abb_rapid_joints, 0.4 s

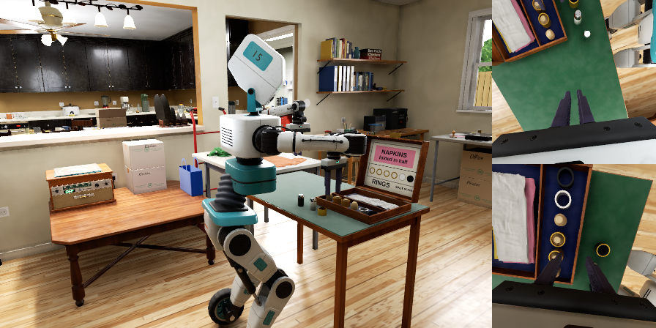R joints 88 32 -93 105 87 -86 -28, 433 -108 94, 1 0 -100, -98 -20 -1, 58. L joints 100 46 -81 113 -77 102 -21, 398 183 238, 0 0 -100, -100 0 0, 16. Torso joints 282. Base. Camera -496 -1417 578, 34 92 -21, 94 -35 -2
T_ROB_R: MoveAbsJ [87.7,31.8,-93.4,104.6,86.5,-86.0,-28.3], vmax, fine, tool0;
T_ROB_R: g_MoveTo 58.4;
T_ROB_L: MoveAbsJ [100.1,45.7,-80.9,113.1,-77.0,102.1,-20.8], vmax, fine, tool0;
T_ROB_L: g_MoveTo 15.8;
Set_torso [281.5];
Set_base [0.0,0.0,0.0];

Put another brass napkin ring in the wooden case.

T_ROB_R: MoveAbsJ [86.4,40.2,-94.0,119.0,84.5,-86.0,-22.3], vmax, fine, tool0;
